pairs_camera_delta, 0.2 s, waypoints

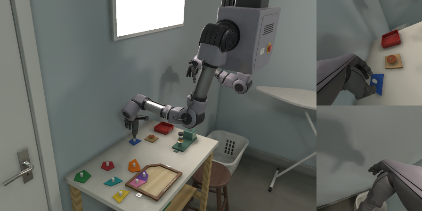R 233 -189 1897, -8 90 43, -24 -44 87, 96, tips 15 -12 123, 26 105 124, 5 106 125, -16 106 122, -40 102 103. L -130 159 1509, -3 91 41, 2 41 -91, 25, tips 15 -27 124, 22 -67 125, 5 -67 125, -11 -40 66, -27 -37 59. Base. Camera 1671, 2 -91 -41

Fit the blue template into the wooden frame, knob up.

R: position x=+0 y=+0 z=+0 rotation rx=-0.1 ry=+0.0 rz=+0.0 | L: position x=-3 y=+1 z=+13 rotation rx=-0.2 ry=+7.3 rz=+3.0 grip=+1 thumb thumb_x=+0 thumb_y=+0 thumb_z=+0 index index_x=+0 index_y=+0 index_z=+0 middle middle_x=+0 middle_y=+0 middle_z=+0 ring ring_x=+0 ring_y=+0 ring_z=+0 little little_x=+0 little_y=+0 little_z=-1 | base forward=+0 left=+0 turn_left=+0.0
